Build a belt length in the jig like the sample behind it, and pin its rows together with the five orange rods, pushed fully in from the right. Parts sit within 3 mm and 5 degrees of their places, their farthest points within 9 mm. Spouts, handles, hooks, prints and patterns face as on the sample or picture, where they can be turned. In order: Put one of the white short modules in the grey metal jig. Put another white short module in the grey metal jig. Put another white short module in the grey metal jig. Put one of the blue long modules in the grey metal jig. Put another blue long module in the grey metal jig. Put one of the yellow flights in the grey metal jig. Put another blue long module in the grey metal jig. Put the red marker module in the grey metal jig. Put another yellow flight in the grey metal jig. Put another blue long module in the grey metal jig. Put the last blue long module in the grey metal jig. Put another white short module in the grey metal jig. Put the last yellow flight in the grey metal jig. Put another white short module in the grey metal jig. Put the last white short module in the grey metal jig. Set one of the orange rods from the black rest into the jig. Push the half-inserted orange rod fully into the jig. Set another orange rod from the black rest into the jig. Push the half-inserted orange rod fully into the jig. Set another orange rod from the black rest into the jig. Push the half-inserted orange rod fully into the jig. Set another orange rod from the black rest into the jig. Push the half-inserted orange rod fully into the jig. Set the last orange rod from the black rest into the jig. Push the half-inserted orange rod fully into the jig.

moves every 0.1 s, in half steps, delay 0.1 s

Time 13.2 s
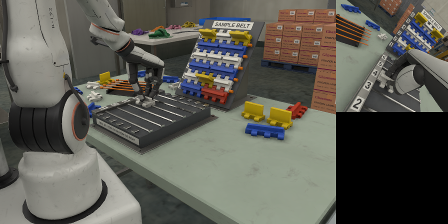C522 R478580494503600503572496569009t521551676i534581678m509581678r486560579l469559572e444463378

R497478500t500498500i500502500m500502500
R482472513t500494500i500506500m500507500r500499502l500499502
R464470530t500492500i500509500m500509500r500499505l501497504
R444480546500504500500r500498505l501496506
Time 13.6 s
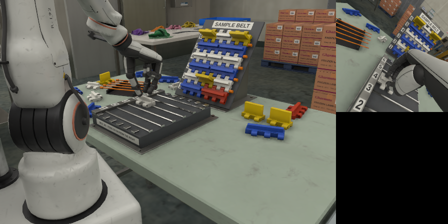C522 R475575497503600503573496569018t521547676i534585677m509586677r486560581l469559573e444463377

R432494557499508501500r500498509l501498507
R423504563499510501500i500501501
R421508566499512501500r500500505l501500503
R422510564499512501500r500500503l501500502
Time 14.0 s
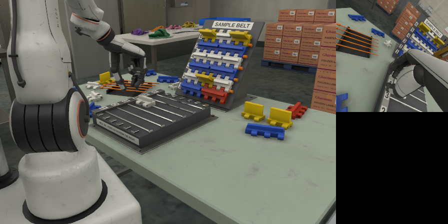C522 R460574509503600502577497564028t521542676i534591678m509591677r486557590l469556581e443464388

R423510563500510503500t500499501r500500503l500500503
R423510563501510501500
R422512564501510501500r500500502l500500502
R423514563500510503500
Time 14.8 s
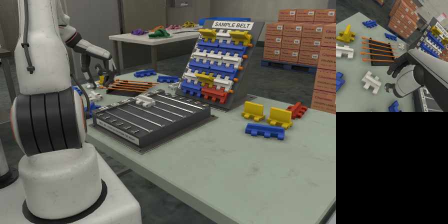C522 R426581538501600500587499549029t521541677i534591678m509592677r486557594l469556585e428479423

R469526525
R486516512
hold
hold
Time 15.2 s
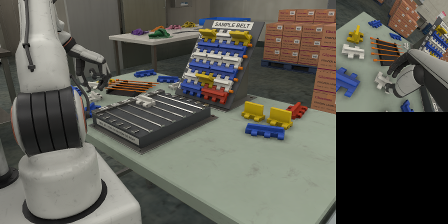C522 R419586543501600500588499548029t521541677i534591678m509592677r486557594l469556585e424486430

hold
hold
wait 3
R503498497
hold
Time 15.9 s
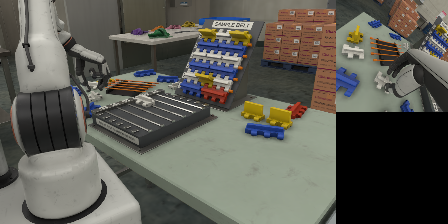C522 R420586543501600500587499549029t521541677i534591678m509592677r486557594l469556585e424486430

hold
hold
R494506500t500506500i500494500m500496501
R490516502500502500500
R492520500t500506500i500493500m500495500
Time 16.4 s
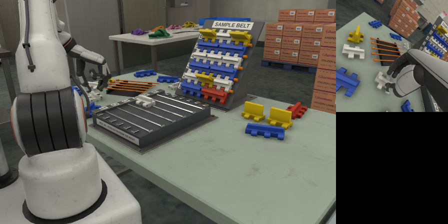C522 R419587543501600500587499548024t521544677i534588679m509590678r486557594l469556585e424486430

R497518500t500506500i500493500m500494500
R501512499t500505500i500493500m500494500
R501508499t500506500i500493500m500494500
Rt500506499i500499499m500494499
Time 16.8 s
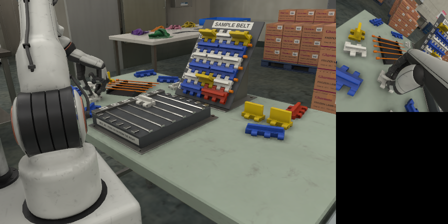C522 R418590544501600500588499548009t521551677i534580679m509582678r486557594l469556585e423488432

Rt500501499m500494499
Rt501508497i498494498m500497498r500500499l501500499
Rt502515495i498489497m499494497r500500496l501500496
Rt502521493i497487496m499493496
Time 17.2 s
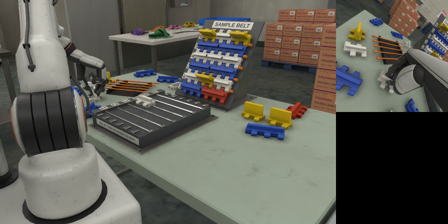C522 R418591544501600500588499548007t521551677i534579678m509580678r486557593l470556584e423488432

Rm499492496r500500496l501501496
Ri498489496r500500496l501501496
Rr500500496
Rr500501496l500501497
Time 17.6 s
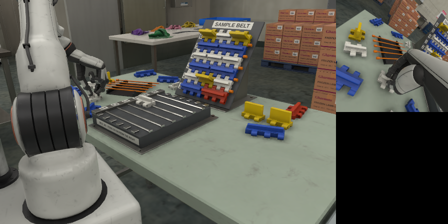C522 R418591544501600500588499548006t521552676i534578678m509580678r486557587l470557578e423488432

R501492499r499501496l500501497
R504480496
R518464484r499501496l500501497
R534454469
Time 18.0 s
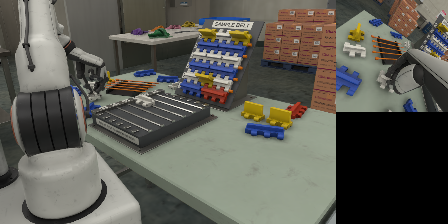C522 R419588543501600500588499548006t521552677i535578678m509580678r486558583l470558575e423488431

R555452452500496500500
R571456438501494499500r500502498l500501498
R581464430500492497500
R579470429499492499500
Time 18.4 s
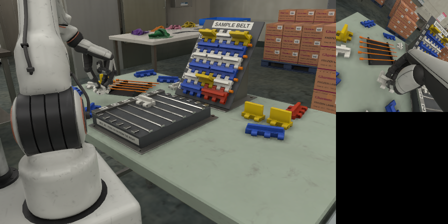C522 R434578530501600501586498552006t521552677i535578678m509580678r486560580l469559572e432474415

R579472429499492499500
R581472430499490499500
R581474430499490499500
R582474429500492497500
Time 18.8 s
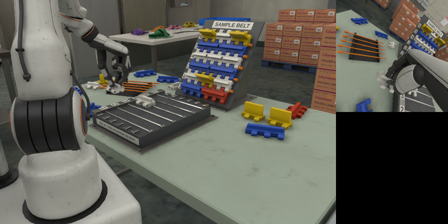C522 R449573517501600501582498557006t521552677i535578678m509580678r486560580l469559572e439468401

R580472427500492497500
R579472429500492497500
R582474429499492499500
R582478429500492500500
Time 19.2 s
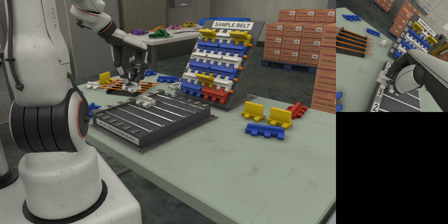C522 R467567501502600502578497563006t521552677i535578678m509580678r486560580l469559572e443464382

R582484429501492499500
R579494429500492497500
R570516439500494497500
R559538448499496499500
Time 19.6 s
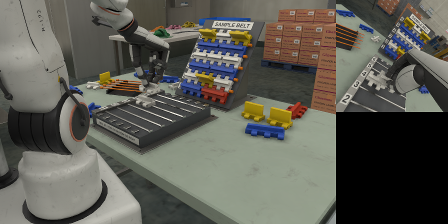C522 R487566484502600503573496568006t521552677i535578678m509580678r486560580l469559572e441464363

R535546467499498499500
R516542485
R504522496
hold
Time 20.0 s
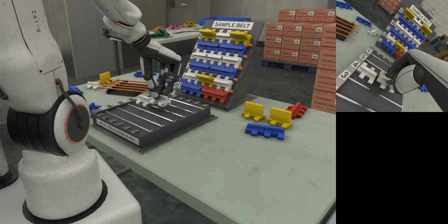C522 R491575480502600502572497569006t521552677i535578678m509580678r486560580l469559572e440464365

hold
R500498500
R500502503499506501500
R499504507497512503500
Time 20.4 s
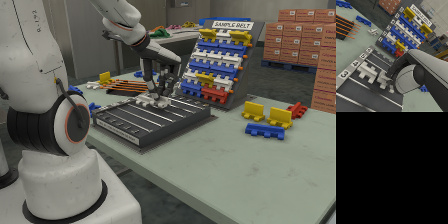C522 R491575480503600502573496569006t521552677i535578678m509580678r486560580l469559572e441464365

R499506507497512503500
R500508503
R500508500
R499508499
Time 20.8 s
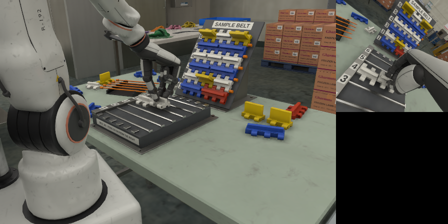C522 R491576481501600501577499564006t521552677i535578678m509580678r486560580l469559572e442463368

R497508500
R499510499t504520493i497489496r500501499
R500510500
R501508499
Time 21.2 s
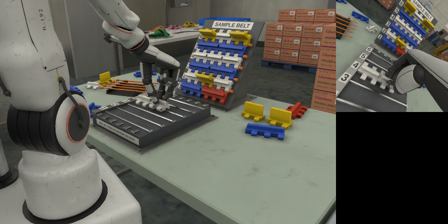C522 R491579482501600501577499564006t521552676i534578678m509580678r486561579l469560572e443463370

R501506499
hold
hold
R500498497t503515495i498492497m500494497
R500496497t501505499i499497499m500498499
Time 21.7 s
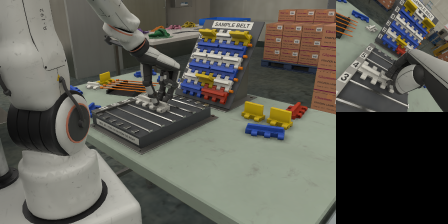C522 R491580482501600501577499564006t521552676i534578678m509580678r486561579l469560572e443463371

Rt500499500i500501500m500501500
R500494500t500499500i500501500m500501500
R500486500t500499500i500502500m500502500
R497478500t500498500i500502500m500502500
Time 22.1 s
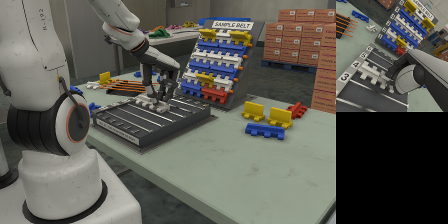C522 R491579482501600501577499564010t521549677i534579679m509581678r486561579l469560572e443463370

R480470506t500495500i500507500m500505500r500499502l500499502
R458468516501496501500t501491500i500512500m500509500l501496504
R434478524500486500500t501494500r500497509l500499506
R418488530500478500500i499506500r500498506l501497505
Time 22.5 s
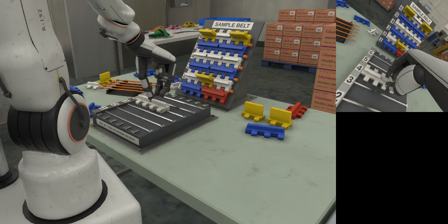C522 R484573484501600502575498566025t521543677i534589678m509589678r486560581l469557574e442463367

R412496536500470500500l501499508
R415502533499466501500r500498505
R415506533500464503500l501500505
R416508532500464503500r500499504
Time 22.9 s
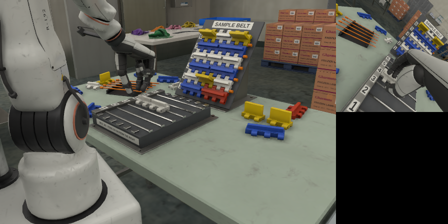C522 R465572492502600501558498581029t521541677i533592678m509591678r486556589l470555583e443463369

R416506532500462503500r500501502
R418506533500464503500r500501502
R418506533500464503500
R416506532502464504500
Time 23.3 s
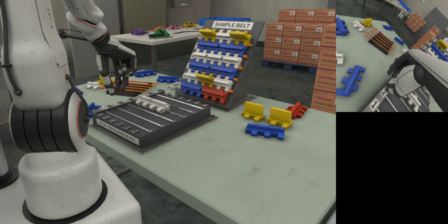C522 R449574499502600500537499593029t521541677i533592678m509591678r486557592l470555584e444463373

R416506532502464504500
R415508533500462503500
R418508533500464503500
R418506533502464504500i500499500
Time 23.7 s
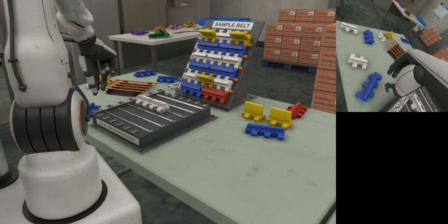C522 R428576507502600500507500600029t521541677i533592678m509591678r486557593l470555584e442464384

R418508533502464504500
R418514533503464503500
R418522533501470501500
R426528530500478503500
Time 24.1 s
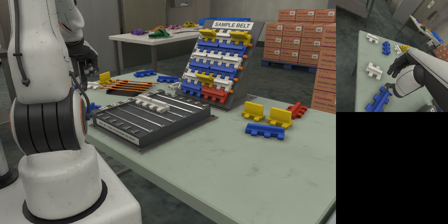C522 R412578514502600500483500599029t521541677i533591678m509591678r486557593l470555584e440465392

R444536522502486504500
R468536511
R487522505
R499506501
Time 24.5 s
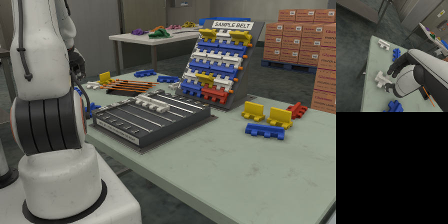C522 R399585519502600500472500596029t521541677i533591678m509591678r486557593l470555584e436468402

R501500499
hold
R501500499t500503500i500496500m500497500
R500506497t500506500i500494500m500495500
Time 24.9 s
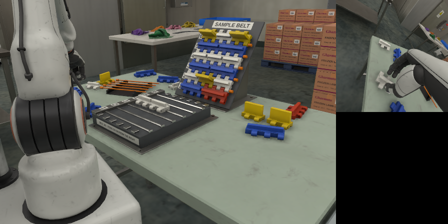C522 R399586519501600501472499596029t521542677i533591678m509591678r486557593l470555584e436468402

R500514494500502503500i500494500m500495500
R500518494t500505500i500493500m500495500
R500516497t500505500i500494500m500495500
R500512500t500505500i500493500m500495500
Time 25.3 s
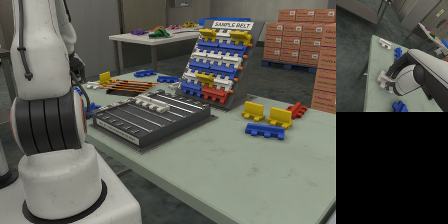C522 R399589519499600501473499596016t522547677i533584679m509586678r486557593l470555584e435469403

R501508499t500505500i500499499m500495500
Rt499500500m500495500
Rt500502499i500497499m500499499
Rt500508497i499492499m500497498r499500499l500500499
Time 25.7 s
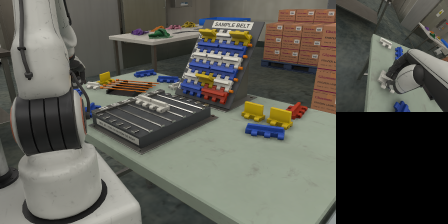C522 R398591519499600501473499596009t521551677i534581678m509580679r486557593l470555584e435469404

Rt501516495i499490498m499494497r500500496l501500496
Rt502520493i498489496m499492496
Rr500500496l501501496
Rm500492496r500500496l501501496
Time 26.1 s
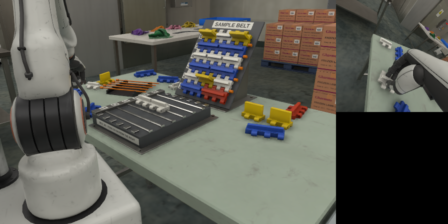C522 R398591519499600501473499596006t521552676i534578678m509580678r486557590l470556581e435469404

Rr500500496
Rr500501496l500501497
R501492499r499501496l500501497
R503480497
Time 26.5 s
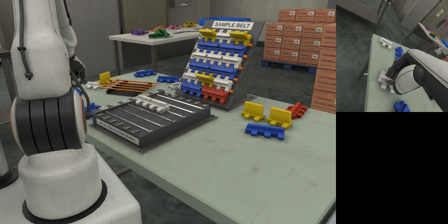C522 R398591519499600501473499596006t521552676i534578678m509580677r487557585l470557577e435469404

R518464489r499501497l500501497
R534456477500504500500
R554458465500516500500
R562466459500528500500t503519494i497489496r500502499l500501498
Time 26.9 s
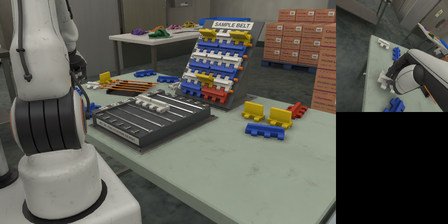C522 R402584516499600501474498597006t521552676i534578678m509580678r486558581l469558574e437467398

R565474456500534500500
R563480461500536497500
R562482462500536497500r500502499
R561482461500536497500
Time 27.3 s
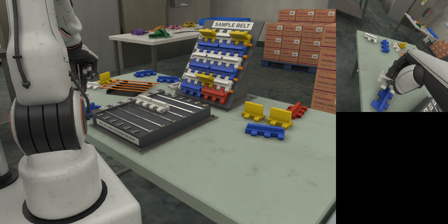C522 R417578506499600503501497600006t521552676i534578678m509580677r486560580l469559572e442464382

R562482459500538497500
R561484461500536497500
R562484459499538499500
R562484459499538499500
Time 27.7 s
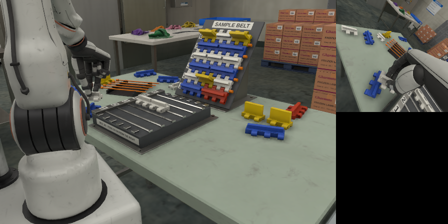C522 R429575499500600503525497597006t521552676i534578678m509580677r486561580l469559572e444463374

R562484459498538496500
R563486458498536496500
R562488459500536497500
R562492459499536499500
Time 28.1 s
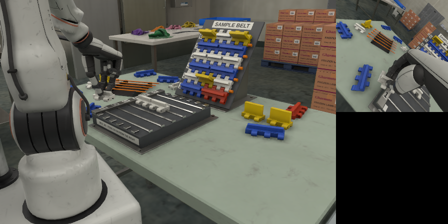C522 R443572490501600503551497586006t521552676i534578678m509580677r486561580l469559572e445464365

R565498459499532499500
R563508458500528497500
R545520468500516497500
R528526482499506499500
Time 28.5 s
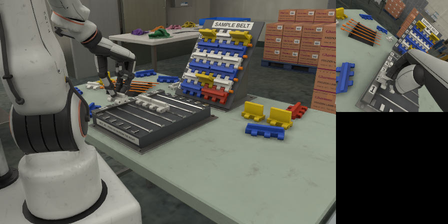C522 R456572481501600504570496571006t521552676i534578678m509580677r486561580l469559572e445465358

R514518491
hold
hold
hold
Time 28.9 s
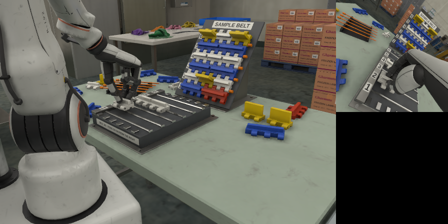C522 R460576479502600503572497569006t521552676i534578678m509580677r486561580l469559572e444465358

R500498500499502499500
R501500501500506500500
R501500501500510500500
R501504501
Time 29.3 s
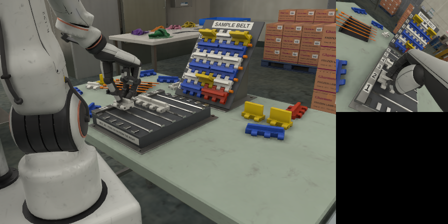C522 R460575479502600503573496568006t521552676i534578678m509580677r486561580l469559572e445464360

R500508500500502500500
R501510499
R501508499
R501508499
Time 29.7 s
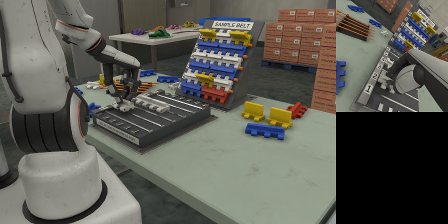C522 R460577479502600503576496565006t521552676i534578678m509580677r486561580l469559572e444464362

R501510499
R500510497
R500508497
hold
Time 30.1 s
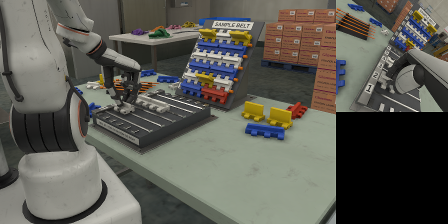C522 R460580479502600503576497565006t521552676i534578678m509580677r486561580l469559572e444464363

hold
Rt504519494i498488496m499493497
hold
Rt503514496i498491497m499494498
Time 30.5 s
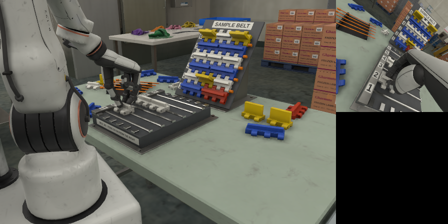C522 R460580479502600503575496566006t522552676i534578678m509580678r486561580l469559572e444464363

Rt501505499i499497499m500498499
Rt500499500i499501500m501500500
R501496499i500502500m501501500
R501492499t500499500i500502500m500502500
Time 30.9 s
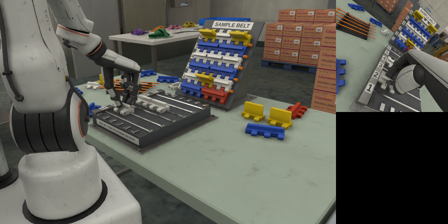C522 R460580479502600503575496566009t521550677i534580679m509581678r486561580l469559572e444464363

R500486500t500498499i500502499m500503499
R497478503t500495499i500507499m500506499r500499502l500499502
R487472518t500489500i500512500m500511500r500500505
R472470534t500490500i500513500m500511500r500498505l500499506
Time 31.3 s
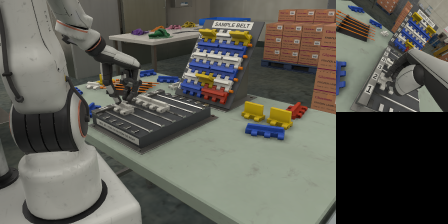C522 R459576480502600503576496565017t521547676i534584678m509586677r486560581l469559573e445464362

R453478557r500497509l502496506
R441490573t500497500m500503500l501498508
R437502581r500499507
R435506579r500500503l500501504
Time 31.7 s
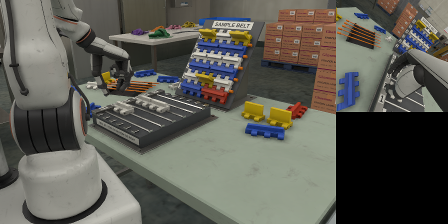C522 R448573494503600502576496565036t521538676i534595678m509595677r486557590l469555581e444463373

R437506578500498503500r500500503l501500502
R435506579
R437508578l501499501
R435508579
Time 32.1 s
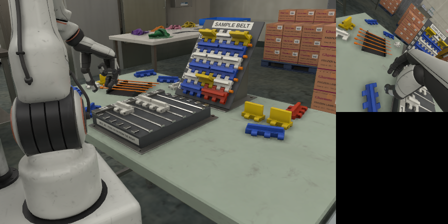C522 R432575514502600501575498566037t521537676i534595678m509595677r486557594l470556584e436467398

R434508581501498501500
R435508579
R435508579
R437508581
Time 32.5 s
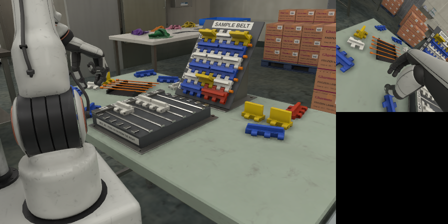C522 R419577529502600501575498566037t521537676i534595678m509595677r486557594l470555584e430472411

R438508579501498501500
R437508578
R435508579
R437510578
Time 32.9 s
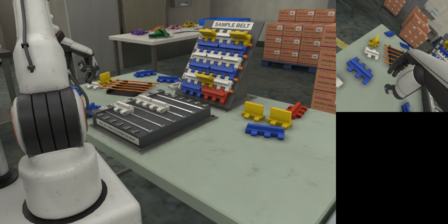C522 R405579547502600500575499567037t521537676i534595678m509595677r486557594l470555584e421485427

R444512570501498501500
R450516566
R460522553
R472526537
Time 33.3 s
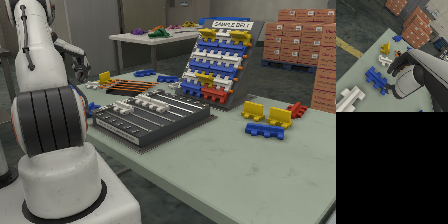C522 R391583564502600499574499567037t521537676i534595678m509595677r486557594l470555584e412508444

R485518519503500503500
hold
hold
R501496499
